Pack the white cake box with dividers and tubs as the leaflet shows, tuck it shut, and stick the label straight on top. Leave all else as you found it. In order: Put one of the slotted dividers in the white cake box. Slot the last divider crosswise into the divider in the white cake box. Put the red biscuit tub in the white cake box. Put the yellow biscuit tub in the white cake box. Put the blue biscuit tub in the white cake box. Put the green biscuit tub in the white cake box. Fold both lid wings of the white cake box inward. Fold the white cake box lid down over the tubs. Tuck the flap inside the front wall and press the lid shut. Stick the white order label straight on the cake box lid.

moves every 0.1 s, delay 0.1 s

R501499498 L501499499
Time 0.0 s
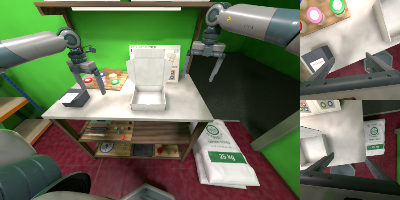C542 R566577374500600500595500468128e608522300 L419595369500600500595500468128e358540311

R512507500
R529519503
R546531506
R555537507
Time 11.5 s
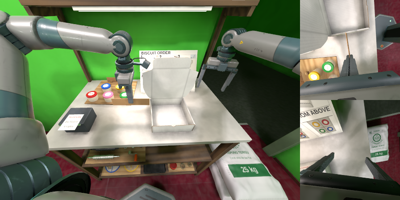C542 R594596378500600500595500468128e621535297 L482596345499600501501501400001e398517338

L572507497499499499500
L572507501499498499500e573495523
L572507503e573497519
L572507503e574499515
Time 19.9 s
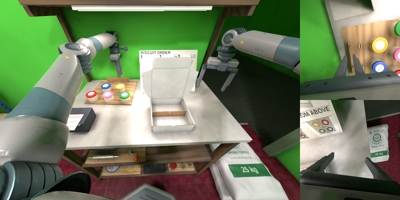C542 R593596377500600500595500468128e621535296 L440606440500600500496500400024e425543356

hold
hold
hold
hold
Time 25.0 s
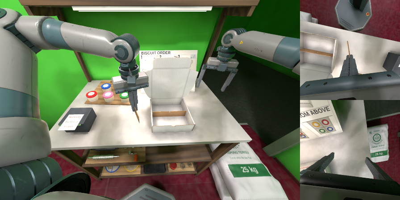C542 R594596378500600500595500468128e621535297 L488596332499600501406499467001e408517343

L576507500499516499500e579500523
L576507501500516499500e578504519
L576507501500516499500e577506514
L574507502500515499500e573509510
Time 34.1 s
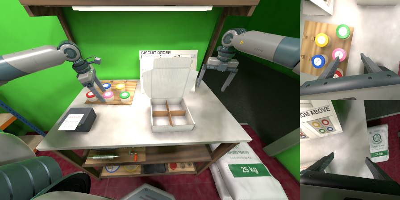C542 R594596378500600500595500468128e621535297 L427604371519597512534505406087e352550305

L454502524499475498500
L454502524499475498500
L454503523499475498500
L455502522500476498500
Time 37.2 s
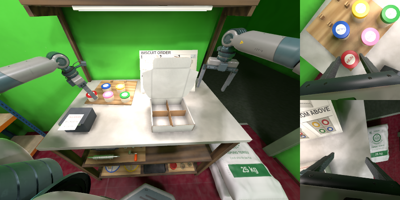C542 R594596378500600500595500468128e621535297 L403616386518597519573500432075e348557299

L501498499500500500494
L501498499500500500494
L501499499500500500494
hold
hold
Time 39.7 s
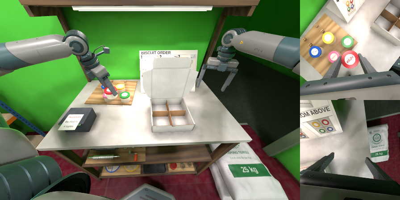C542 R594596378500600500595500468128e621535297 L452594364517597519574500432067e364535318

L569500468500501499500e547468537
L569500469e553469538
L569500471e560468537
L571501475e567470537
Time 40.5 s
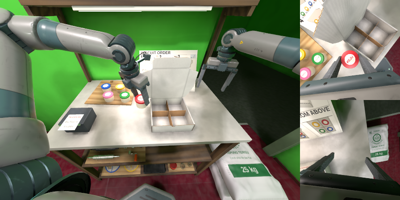C542 R594596378500600500595500468128e621535297 L496595348517597519573500432067e405516341

L574507509e576496524
L573507513e574501520
L573507515e573503516
L572507516
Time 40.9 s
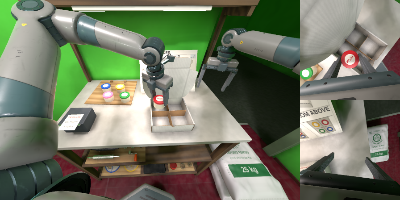C542 R593596378500600500595500468128e621535297 L520597351517597518573500432067e429514347

L569507515
L550505510
L528502506
hold
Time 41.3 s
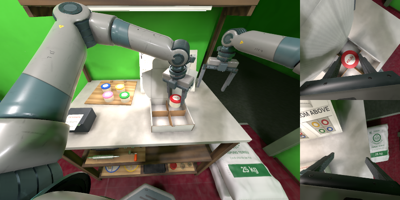C542 R593597377500600500595500468128e620535297 L540600355517597518573500432067e446516349

hold
hold
hold
hold
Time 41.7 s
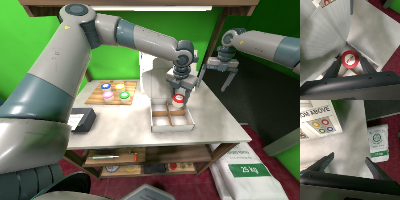C542 R593596377500600500595500468128e621535297 L542600355518597519573500432067e447516350

hold
L498499500
hold
hold
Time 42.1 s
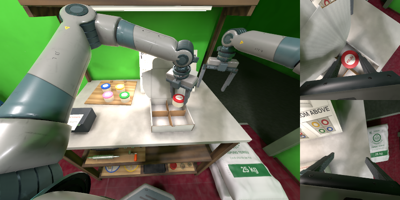C542 R593596377500600500595500468128e621535297 L541600356518597519573500432067e447516350

hold
hold
L499505505
L499513510
L498523511
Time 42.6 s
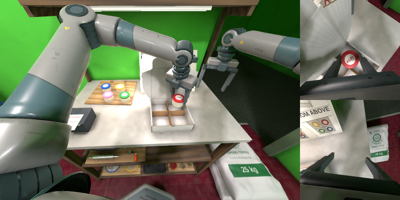C542 R593596378500600500595500468128e621535297 L541602357518597519573500432067e446518350

L498530507
L499535503e506519507
L499535500
L500528499
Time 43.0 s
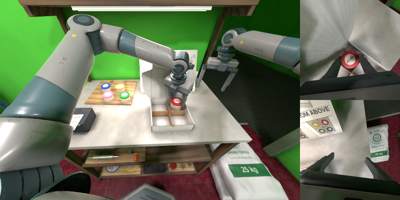C542 R593596377500600500595500468128e621535297 L541612359518597519573500432067e448523352

L499519498500500500510
L499509499500500500508
L499504499
hold
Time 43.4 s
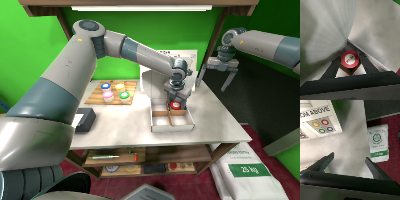C542 R593596377500600500595500468128e621535297 L541617359518597519573500432075e448526353

hold
hold
L499489499
L499478499
L500463499
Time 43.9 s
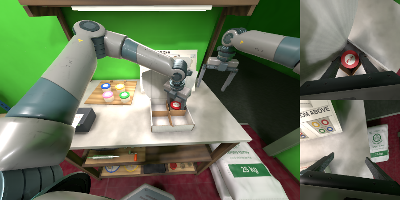C542 R593596377500600500595500468128e620535297 L541616359518597519573500432075e448525353

L499455498500500500511e495478492
L493452497e491475490
L483456494
L465470489
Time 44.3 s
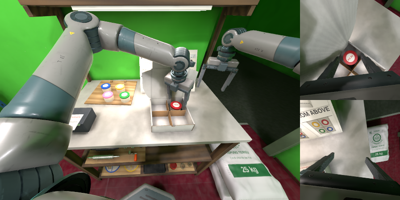C542 R593596377500600500595500468128e620535297 L540603359518597519573500432086e444517350

L447485484
L434496480
L430500479e433501489
L428501480e432504486
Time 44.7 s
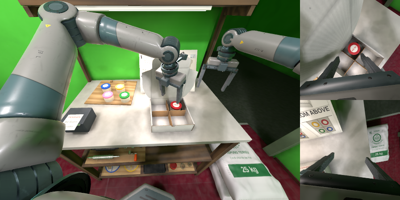C542 R593596377500600500595500468128e621535297 L524597354518596519573500432086e425515347

L428502482e430506482
L428503491
L429504503
L433505520
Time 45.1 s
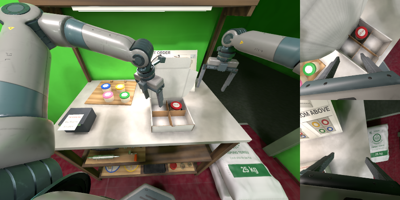C542 R593596378500600500595500468128e621535297 L500598350519596519573500432086e402518341

L439506534
L446506546e455527482
L451506553e466523485
L455506556e473521488
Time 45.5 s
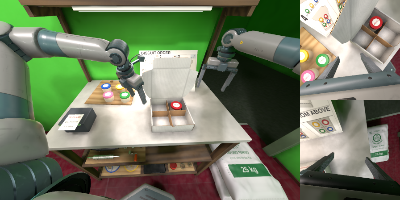C542 R594596378500600500595500468128e621535297 L481600361518597518573499432086e384528334

L456506557e479520491
L456506558e484517493
L455506558e488514495
L455506558e493512498
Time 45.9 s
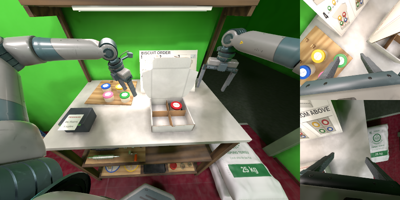C542 R594596378500600500595500468128e621535297 L466602380518597518573499432086e377534331

L456505558
L456505558
L459505555
L470503540
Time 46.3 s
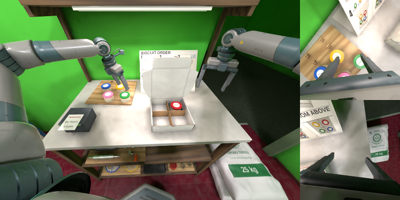C542 R594596378500600500595500468128e621535297 L452605400518597517573499432086e376538331

hold
hold
hold
hold
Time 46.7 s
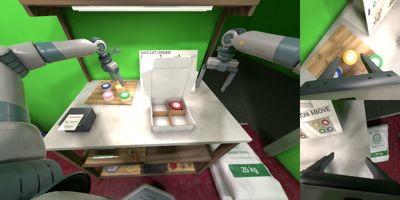C542 R594596377500600500595500468128e621535297 L446606407518597518573499432086e376539332

hold
hold
hold
L502498499
hold
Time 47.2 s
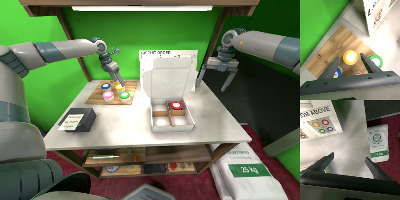C542 R594596378500600500595500468128e621535297 L446606408518597519573500432086e376539332

hold
hold
hold
L501513499
L501527499e502509504
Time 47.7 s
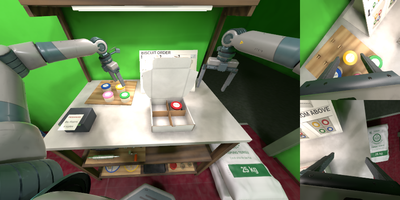C542 R594596378500600500595500468128e621535297 L446606408518597519573500432086e377539332

L501532499e502509504
L501525500501500500500
L501513499
hold
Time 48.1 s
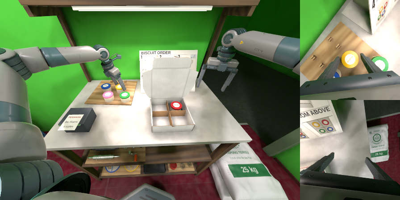C542 R594597377500600500595500468128e621535297 L447616408518597519573500432086e377541333

hold
L500499499500500500494
hold
L501499499500500500494
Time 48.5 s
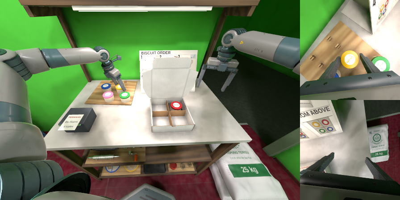C542 R594596378500600500595500468128e621535297 L446616408518597519573500432080e377542333

hold
L501498499500500500494
hold
L500498499500500500494
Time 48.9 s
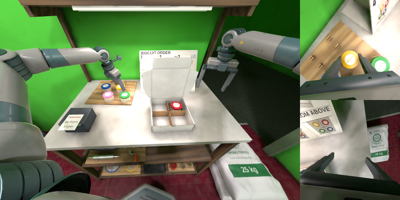C542 R594597378500600500595500468128e621535297 L447616408518597519573500432068e377542333

hold
L501499499501500500494
hold
hold
hold
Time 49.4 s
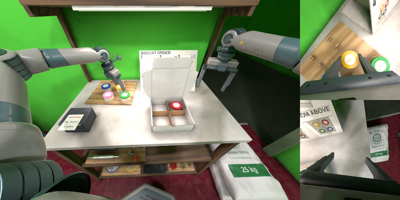C542 R594596378500600500595500468128e621535297 L447616408518596519573500432067e377542333

L500484499
L500468498
L500454499
L501451497e506481500
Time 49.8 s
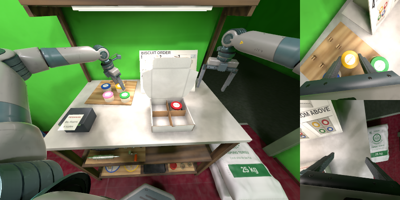C542 R594597377500600500595500468128e621535296 L446611408518596520573500432067e376540332

L504452494
L508456487
L518469471
L527484454
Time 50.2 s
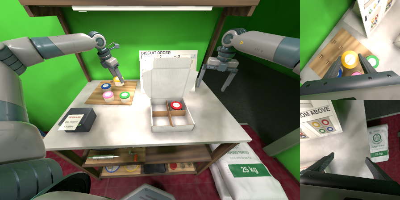C542 R594597377500600500595500468128e621535297 L448596406518596520573500432067e377534330

L534495442e497492494
L538499437
L539500436
L539501436
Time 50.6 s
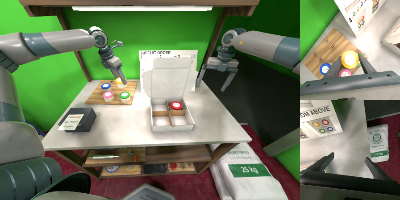C542 R594596378500600500595500468128e621535297 L458593388517596521573501432067e375531328

L539501436e511488505
L541501437e516484508
L545502440e525480513
L551503446e536480520
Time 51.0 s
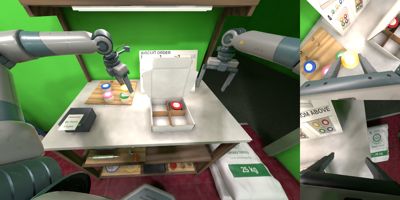C542 R594596378500600500595500468128e621535297 L471594368517596521573501432067e379527330

L558505458e549478526
L565507469e561478531
L570509483499501500500e570481533
L572509493e575486532
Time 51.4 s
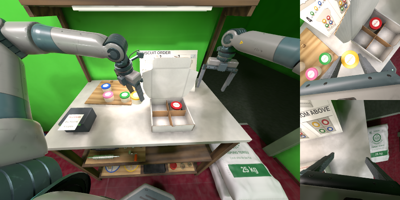C542 R594596378500600500595500468128e621535297 L489596355517597520573501432067e397519339

L573510500e576492529
L570509502e572496524
L550507502e551499516
L528503501
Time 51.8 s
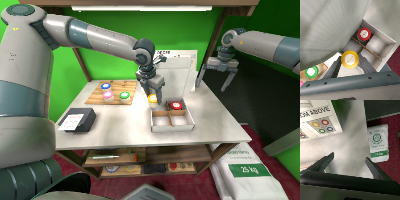C542 R593596378500600500595500468128e621535297 L512599355517597519573501432067e420516346

hold
L501499499
L499499499500500499500
hold
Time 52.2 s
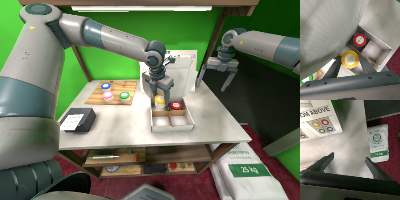C542 R593596377500600500595500468128e621535297 L517600355517597519573501431067e422516347

hold
L499505505
L499512510
L498523511
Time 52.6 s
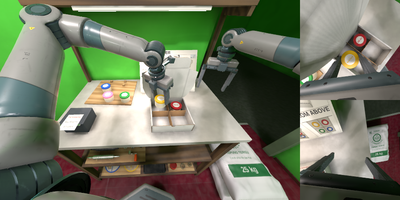C542 R593596378500600500595500468128e621535297 L516601356518597519573500431067e422518348

L499530508
L499535504
L500535501e506519509
L500528499
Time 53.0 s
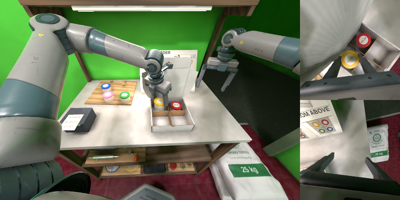C542 R593597377500600500595500468128e621535297 L516611358518597519573500431067e423524350

L500519499500500500510
L500509498500500500508
hold
hold
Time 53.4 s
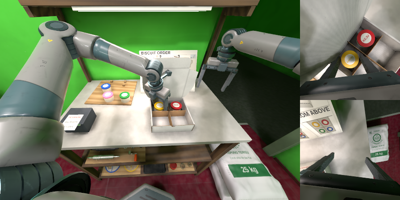C542 R593597377500600500595500468128e621535297 L516618358518597519573500432075e424526351

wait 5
L499500500
hold
hold
L499490499
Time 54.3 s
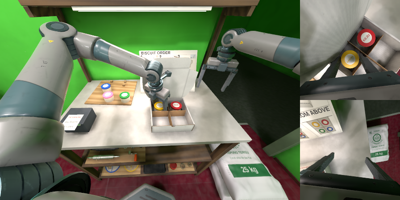C542 R593597377500600500595500468128e621535297 L516618359518597519573500432075e423527352

L499479499
L499465499
L499457498500500500511
L496452498e491477488
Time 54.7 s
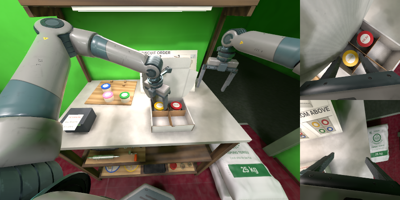C542 R593597377500600500595500468128e621535297 L516609359518597519573500431079e422522350

L489455497e485479487
L470468494e468486484
L451484491
L436496489
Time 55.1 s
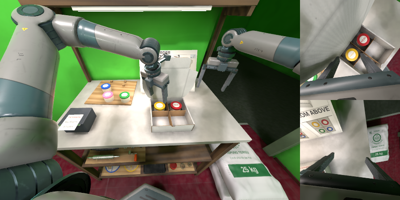C542 R593597378500600500595500468128e620535297 L508598357518596519573500431086e412517345

L431501490
L430502495
L431503503e434524470
L433504514e440526469
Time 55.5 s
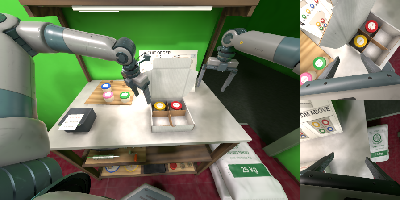C542 R594596378500600500595500468128e621535297 L486598356519596519573500431086e389523336

L436505524e447527470
L441505534e457528475
L444506541e467525479
L447506545
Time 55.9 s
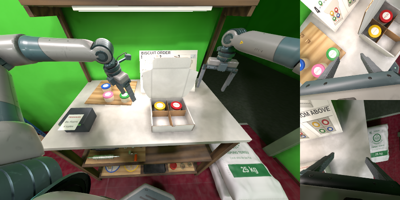C542 R594596378500600500595500468128e621535297 L466600366519596519573499431086e373532327

L448505546
L449505547
L449504547
L449505547e492510494
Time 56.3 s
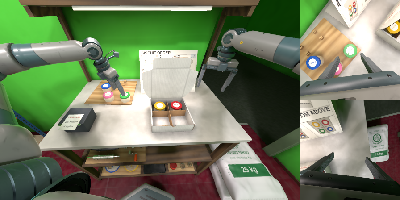C542 R594596378500600500595500468128e621535297 L449602382519597518573499431086e366539322

L449504547
L449504547
L449504547
L449505548
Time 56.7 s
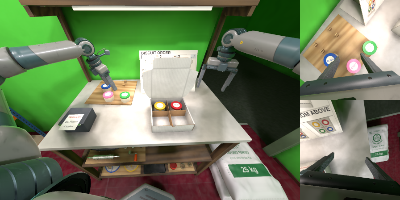C542 R594596378500600500595500468128e621535297 L432604397519597518573499431086e364542320

L451504545e508502510
L465502532e508499509
L482500517
L495498506
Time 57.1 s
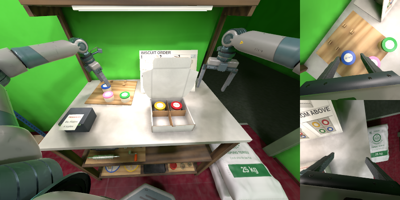C542 R594596377500600500595500468128e621535297 L419606409519597518573499431086e366542322

hold
hold
hold
hold
hold
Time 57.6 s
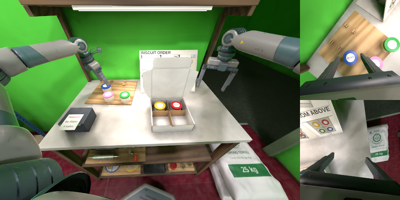C542 R594596378500600500595500468128e621535297 L419606410518597519573500431086e366542322

L502498499
hold
hold
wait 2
L501513499
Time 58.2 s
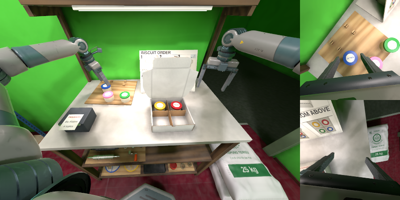C542 R594596378500600500595500468128e621535297 L419605410518597519573500431086e366542322

L501526499
L501531499
L500525499
L500513498
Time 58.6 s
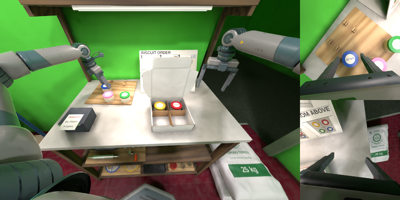C542 R594596378500600500595500468128e621535297 L419614410518597519573500431086e366545323

hold
L501500498
L501499499500500500494
hold
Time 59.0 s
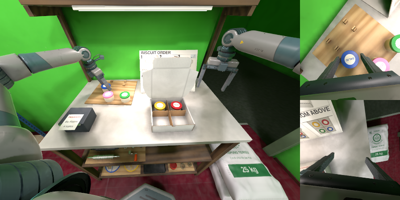C542 R594596378500600500595500468128e621535297 L419616410518597519573500431080e365546323

L501499499500500500494
hold
L500498499500500500494
L500498499
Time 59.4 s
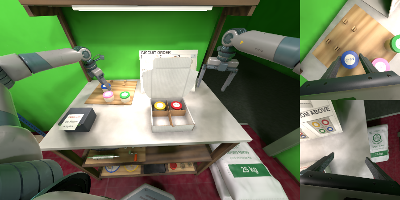C542 R594596378500600500595500468128e621535297 L419616410518597519573500431068e365546323

L500498499500500500494
hold
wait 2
L501483499500500500494
L501468499e503487500
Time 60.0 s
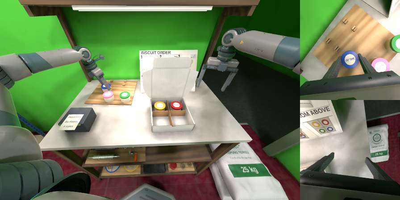C542 R594596378500600500595500468128e621535297 L419615410518597518573500432066e365546323

L501454499
L502451497
L505452495
L511456490
